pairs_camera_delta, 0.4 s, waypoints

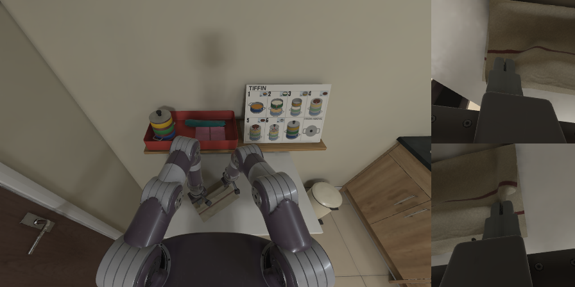R 74 249 1010, -5 48 88, 83 -47 31, 2. L -97 337 932, 0 67 74, 82 -42 38, 1. Base. Head 0 48. Camera 1009, 0 -67 -74

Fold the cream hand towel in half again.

R: position x=+20 y=+40 z=+12 rotation rx=-3.1 ry=+0.5 rz=-1.1 grip=-2 | L: position x=+20 y=+42 z=+10 rotation rx=+1.1 ry=+0.2 rz=-0.7 grip=-1 | base forward=+0 left=+0 turn_left=+0.0
